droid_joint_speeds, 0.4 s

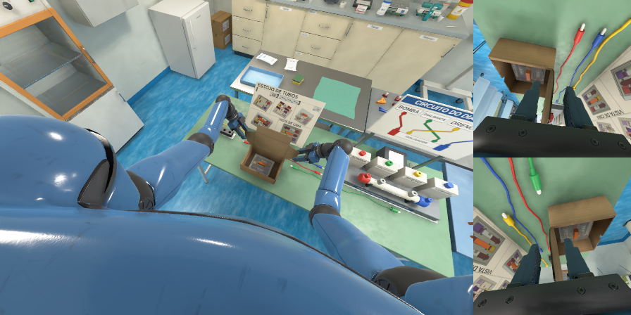R joints 9 22 75 37 -96 -85, 585 -162 971, 9 59 -80, -99 16 0, 40. L joints 6 42 41 35 -94 -106, 637 142 973, -10 -59 -80, 99 -16 0, 40. Torso joints 806. Base. Camera 93 20 1714, 45 15 -88, 31 -95 0

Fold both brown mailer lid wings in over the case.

[-0.01, 0.00, 0.00, 0.01, 0.02, -0.01, 1.00, -0.01, 0.00, 0.00, 0.00, 0.01, 0.01, 1.00, 0.000, 0.000, 0.000, 0.000]
